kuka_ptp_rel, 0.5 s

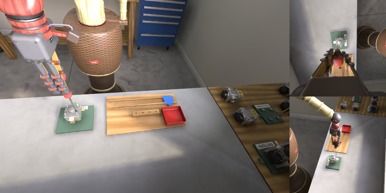R joints 1 16 26 83 -1 56 88, 633 -12 265, -3 -1 -100, -100 -2 3, 31. Torso joints 263. Camera 952 172 601, -61 17 -77, 12 98 13

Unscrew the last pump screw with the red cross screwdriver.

PTP_REL {A1 0.70, A2 -0.29, A3 0.78, A4 0.92, A5 1.94, A6 -1.93, A7 57.48}
GRIP(21.6)
